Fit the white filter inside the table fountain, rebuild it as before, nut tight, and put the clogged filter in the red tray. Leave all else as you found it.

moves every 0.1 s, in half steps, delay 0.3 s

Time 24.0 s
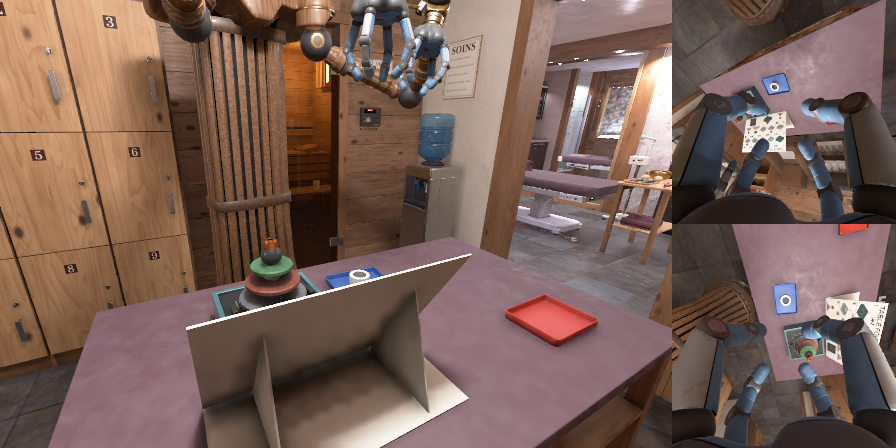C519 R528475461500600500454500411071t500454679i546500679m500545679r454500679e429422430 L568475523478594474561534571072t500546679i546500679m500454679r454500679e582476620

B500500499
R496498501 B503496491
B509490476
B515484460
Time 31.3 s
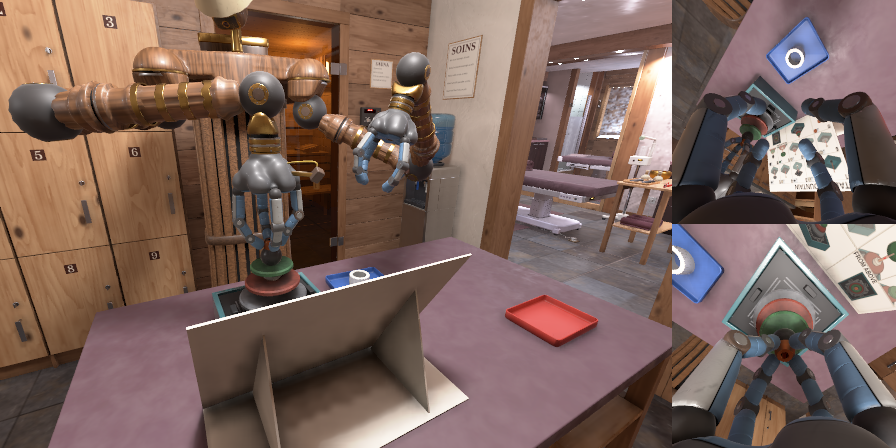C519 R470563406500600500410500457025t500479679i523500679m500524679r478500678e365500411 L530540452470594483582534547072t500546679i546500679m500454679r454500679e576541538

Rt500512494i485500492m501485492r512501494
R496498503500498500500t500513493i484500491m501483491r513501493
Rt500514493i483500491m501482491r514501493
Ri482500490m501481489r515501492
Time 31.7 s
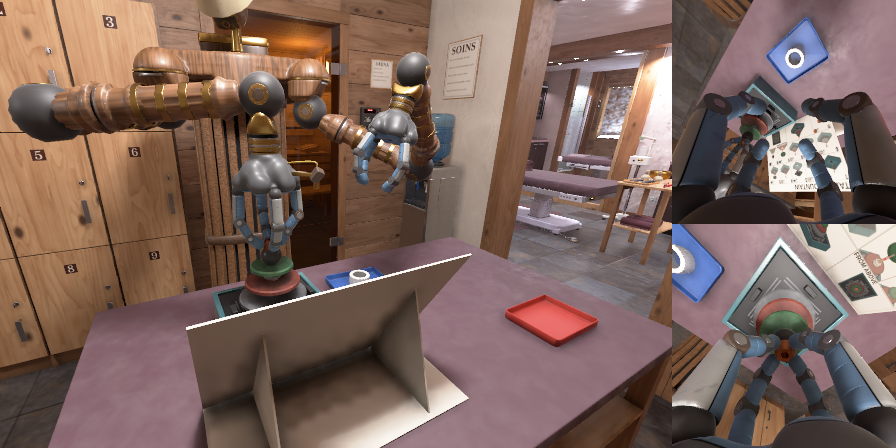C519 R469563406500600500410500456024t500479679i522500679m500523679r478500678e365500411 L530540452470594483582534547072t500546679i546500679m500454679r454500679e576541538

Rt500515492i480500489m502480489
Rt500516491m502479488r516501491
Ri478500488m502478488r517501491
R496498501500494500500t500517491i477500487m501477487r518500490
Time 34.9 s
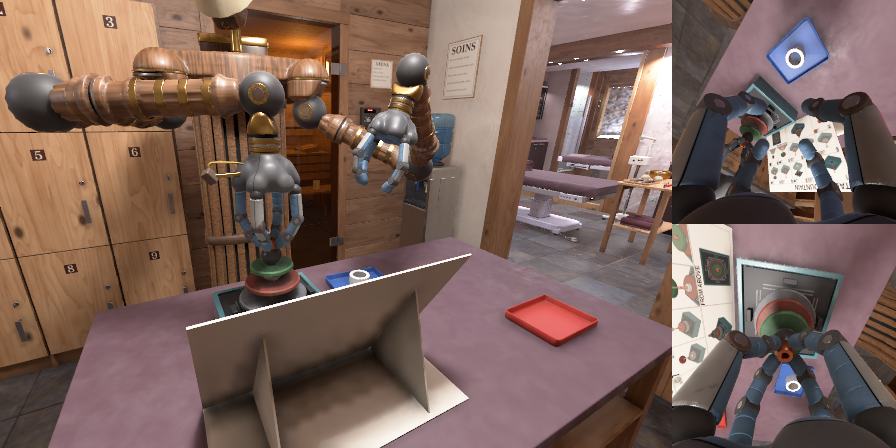C519 R469563406499600500505500600022t500481679i522500678m501523678r480500677e365496411 L529540452470594483582534547072t500546679i546500679m500454679r454500679e577541538

R499498504500408500500e504498499
R499498504500414500500
R498498502500448500500
hold
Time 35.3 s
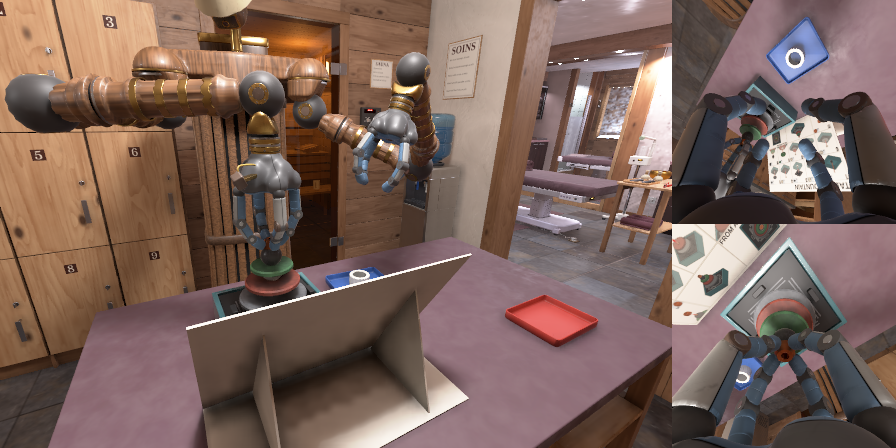C519 R470563406500600500439500579022t500481678i522500678m500523678r479500677e365496411 L529540452470594483582534547072t500546679i546500679m500454679r454500679e576541538

R496498503
hold
Rt501516491i479503488m501478487r516499491
Rt500505497i492501496m500492496r506500497
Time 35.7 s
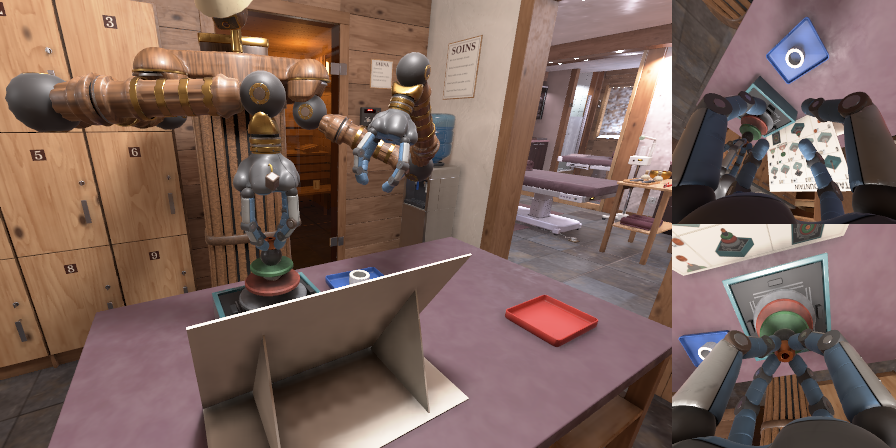C519 R470563406500600500412500548022t500481678i522500678m500523678r479500677e365496411 L529540452470594483582534547072t500546679i546500679m500454679r454500679e577541538

R494498503t500499500i501500500m500501500r499500500
Rt500499500i501500500m500501500r499500500
R494498503500508500500t500499500i501501500m500502500r499500500
R494500501500542500500t500499499i501501499r498500499
R496500501500576500500t500497499i504500499m500503500r496500500e502502500
R496498501500590500500t500497499i503500500m500501500
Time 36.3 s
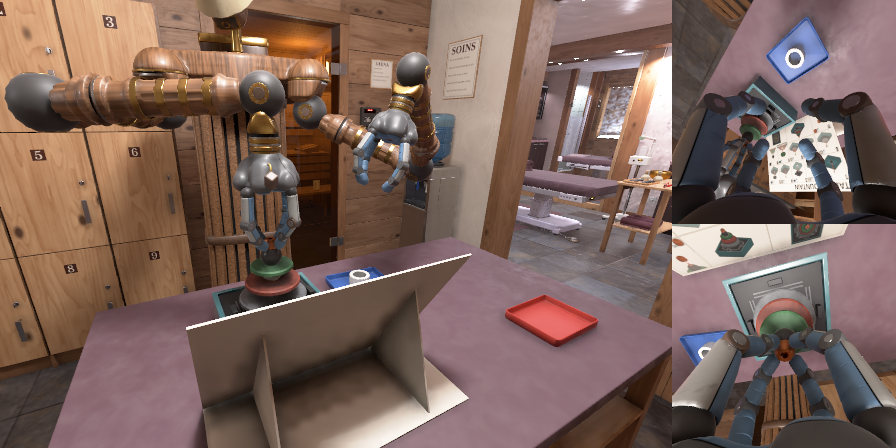C519 R470562406500600500413500549027t500478679i524500679m500525679r478500678e365496411 L530540452470594483582534547072t500546679i546500679m500454679r454500679e577541538

R498496502500592500500m500501500r499500500
R498498502500590500500t500498500r499500500e502500500
R498500500498590500500
R496498501498592500500t500498501m500501500r499500501
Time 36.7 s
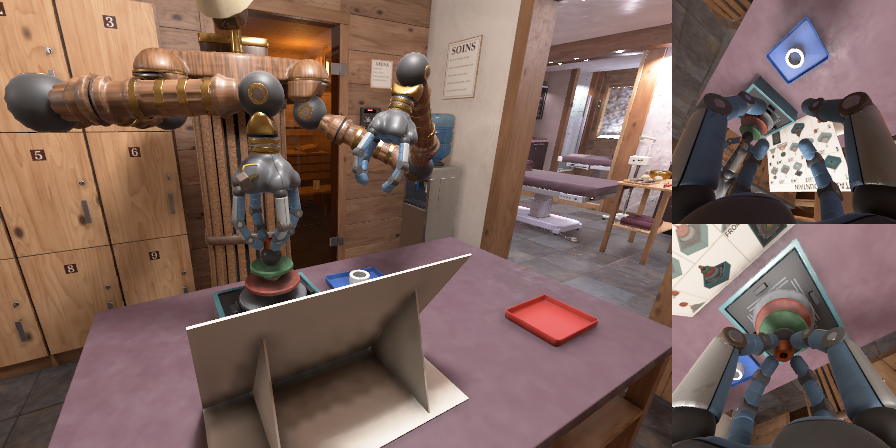C519 R469562406500600500446500584032t500475678i527500678m500527679r474500678e365496411 L529540452470594483582534547072t500546679i546500679m500454679r454500679e577541538

R496498503500592498500r499500501e502502500
R496498503500590498500r499500501
R498498502500590500500
R498500502502590500500e508502499
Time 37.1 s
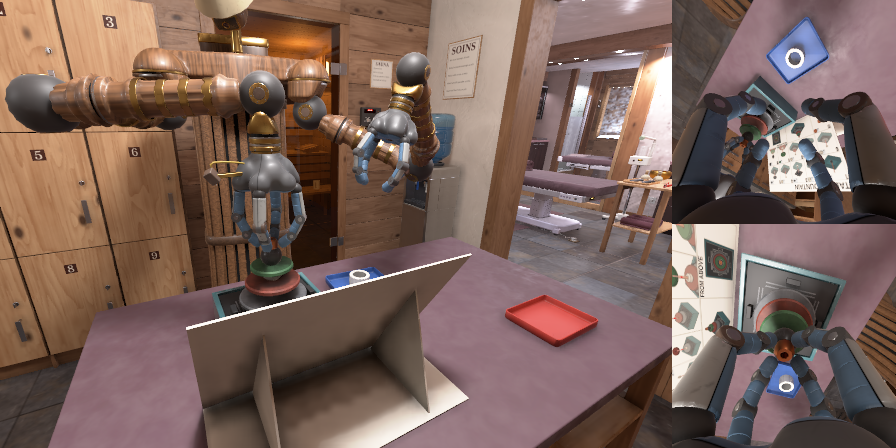C519 R469562406500600500514501599034t500473678i527500679m500527679r473500678e365496411 L529540452470594483582534547072t500546679i546500679m500454679r454500679e577541538

R498500500500590500500
R496498501500590500500
R496498503500592500500i501500500e502502500
R496498501500592500500
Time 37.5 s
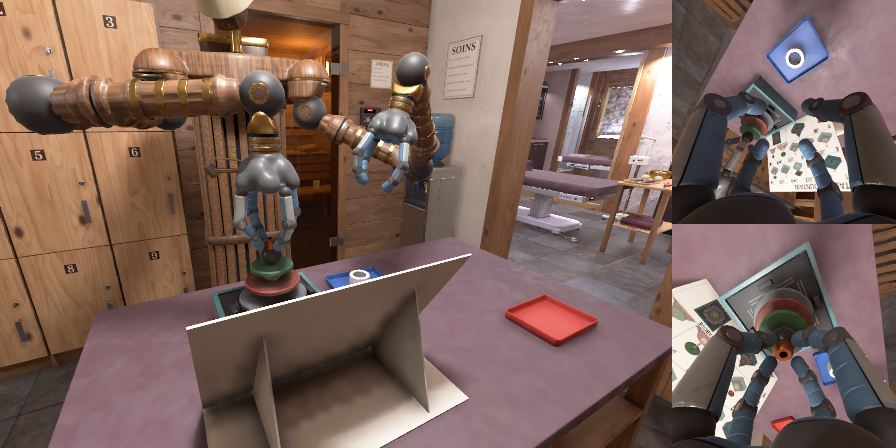C519 R469563406500600500575500566036t500472679i527500679m500528679r472500679e365496411 L529540452470594483582534547072t500546679i546500679m500454679r454500679e577541538

R498498500500590498500
R498500502500590498500e500502500
R496498501500590500500
R496496501500590500500
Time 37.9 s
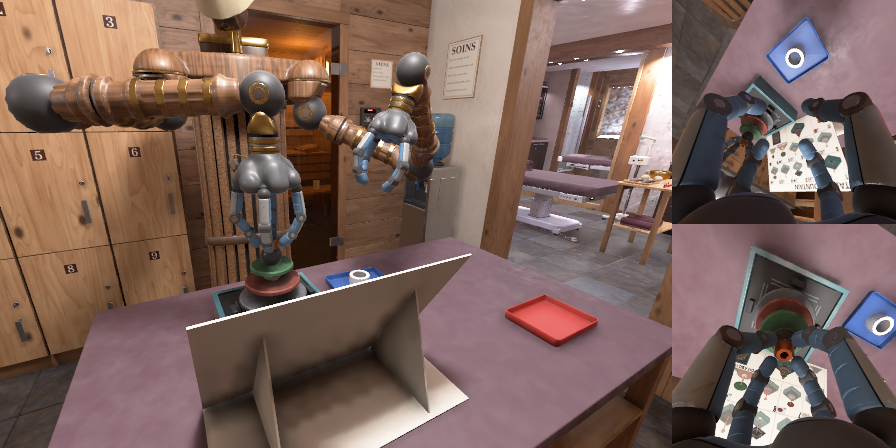C519 R469562406499600500600501501036t500472679i528500679m500528679r472500679e365496411 L529540452470594483582534547072t500546679i546500679m500454679r454500679e577541537

R496500503500590500500e502504500
R498500502500592498500
R498498500500592498500e500502500
R496498501502590500500
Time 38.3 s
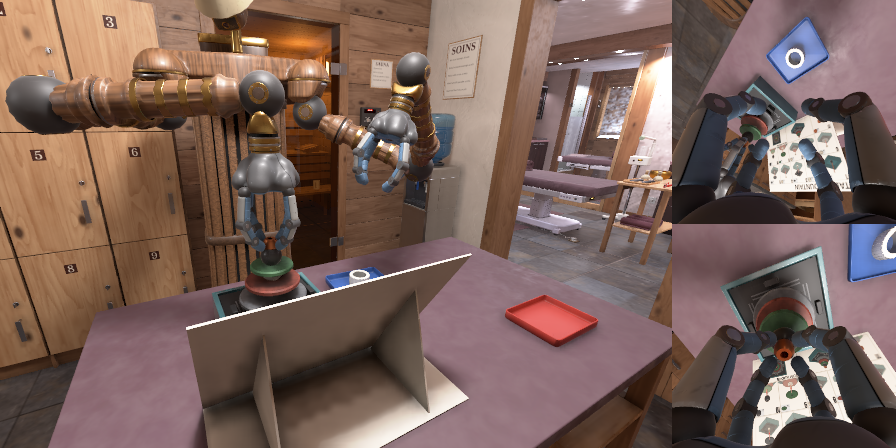C519 R469562406500600500577500436036t500472679i528500679m500528679r472500679e365497411 L529540452470594483582534547072t500546679i546500679m500454679r454500679e577541538

R496498503500590500500
R496498503500590500500e502502500
R498498502500590498500
R498498500500590498500
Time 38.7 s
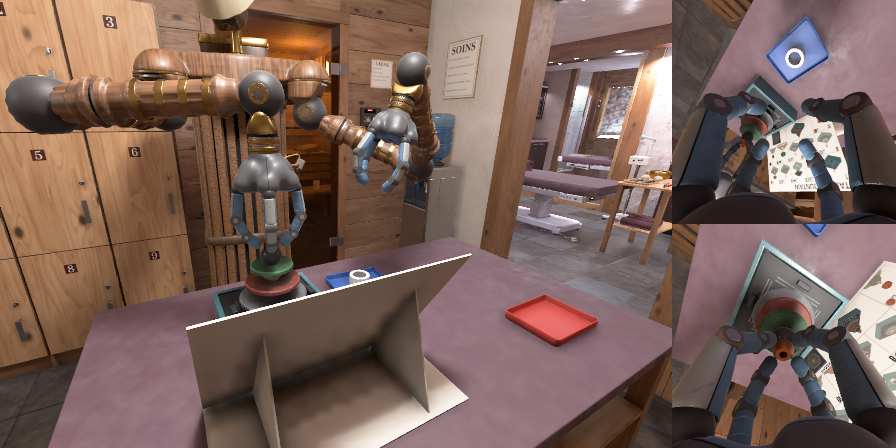C519 R469562406500600500525500403036t500472679i528500679m500528679r472500679e365497411 L529540452470594483582534547072t500546679i546500679m500454679r454500679e577541537

R496498503500590500500e504502501
R496498501500592500500
R498500502500582498500e502500500
R496502503500548500500
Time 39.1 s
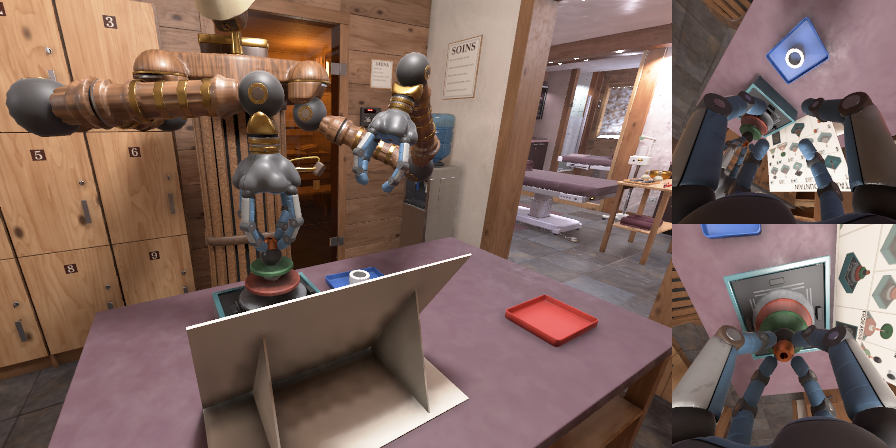C519 R469563406500600500449500414036t500472679i528500679m500528679r472500679e365498411 L529540452470594483582534547072t500546679i546500679m500454679r454500679e577541537

hold
hold
hold
hold
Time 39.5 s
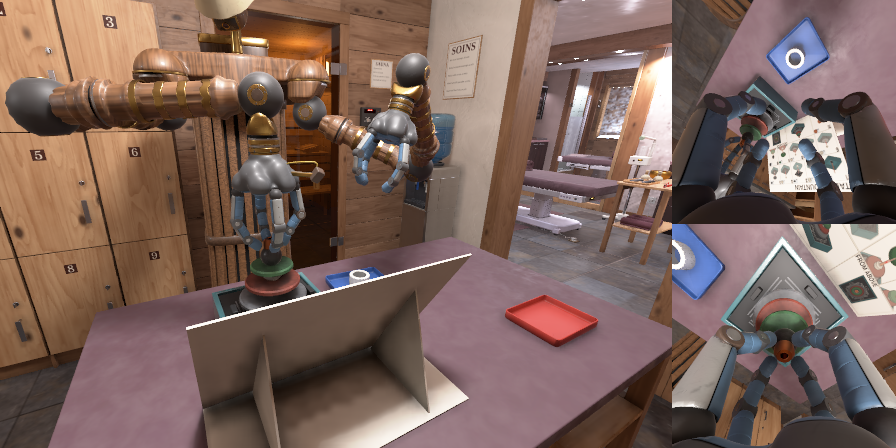C519 R469563406500600500411500455036t500472679i528500679m500528679r472500679e365497411 L529540452470594483582534547072t500546679i546500679m500454679r454500679e577541537

hold
hold
R496498499
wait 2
Rt500501500r501500500
